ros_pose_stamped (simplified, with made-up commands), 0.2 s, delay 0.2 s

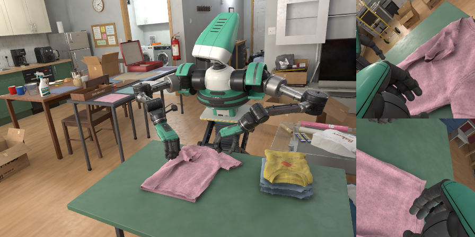R 612 -38 118, 7 -10 -99, 37 93 -7, 26, tips 15 27 124, 21 67 125, 4 67 125, -12 68 122, -27 70 110. L 491 162 110, 8 -16 -98, -9 98 -17, 26, tips 15 -26 124, 21 -67 125, 4 -67 125, -12 -68 121, -28 -70 109. Base. Camera 1428 480 628, -82 -47 -34, -47 88 -9
right_pose: {position: {x: 0.6119, y: -0.0383, z: 0.1177}, orientation: {x: 0.188, y: 0.980, z: -0.041, w: 0.042}}
right_gripper: {position: 0.0255}
right_thumb: {thumb_x: 0.0149, thumb_y: 0.0268, thumb_z: 0.1244}
right_index: {index_x: 0.0205, index_y: 0.0673, index_z: 0.1251}
right_middle: {middle_x: 0.0043, middle_y: 0.0673, middle_z: 0.1254}
right_ring: {ring_x: -0.0122, ring_y: 0.0677, ring_z: 0.1220}
right_little: {little_x: -0.0274, little_y: 0.0695, little_z: 0.1095}
left_pose: {position: {x: 0.4905, y: 0.1623, z: 0.1099}, orientation: {x: -0.050, y: 0.995, z: -0.081, w: 0.037}}
left_gripper: {position: 0.0260}
left_thumb: {thumb_x: 0.0152, thumb_y: -0.0262, thumb_z: 0.1244}
left_index: {index_x: 0.0212, index_y: -0.0671, index_z: 0.1251}
left_middle: {middle_x: 0.0038, middle_y: -0.0672, middle_z: 0.1254}
left_ring: {ring_x: -0.0122, ring_y: -0.0681, ring_z: 0.1214}
left_little: {little_x: -0.0275, little_y: -0.0696, little_z: 0.1090}
base: {forward: 0.0000, left: 0.0000, turn_left: 0.000}

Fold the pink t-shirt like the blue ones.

right_pose: {position: {x: 0.5554, y: -0.0546, z: 0.1063}, orientation: {x: 0.172, y: 0.984, z: -0.048, w: 0.021}}
right_gripper: {position: 0.0291}
right_thumb: {thumb_x: 0.0149, thumb_y: 0.0249, thumb_z: 0.1244}
right_index: {index_x: 0.0205, index_y: 0.0690, index_z: 0.1251}
right_middle: {middle_x: 0.0043, middle_y: 0.0690, middle_z: 0.1254}
right_ring: {ring_x: -0.0121, ring_y: 0.0698, ring_z: 0.1220}
right_little: {little_x: -0.0273, little_y: 0.0711, little_z: 0.1095}
left_pose: {position: {x: 0.5319, y: 0.1665, z: 0.1138}, orientation: {x: -0.069, y: 0.994, z: -0.063, w: 0.049}}
left_gripper: {position: 0.0298}
left_thumb: {thumb_x: 0.0153, thumb_y: -0.0244, thumb_z: 0.1244}
left_index: {index_x: 0.0212, index_y: -0.0693, index_z: 0.1251}
left_middle: {middle_x: 0.0038, middle_y: -0.0694, middle_z: 0.1254}
left_ring: {ring_x: -0.0122, ring_y: -0.0697, ring_z: 0.1213}
left_little: {little_x: -0.0275, little_y: -0.0712, little_z: 0.1090}
base: {forward: 0.0000, left: -0.0001, turn_left: 0.000}
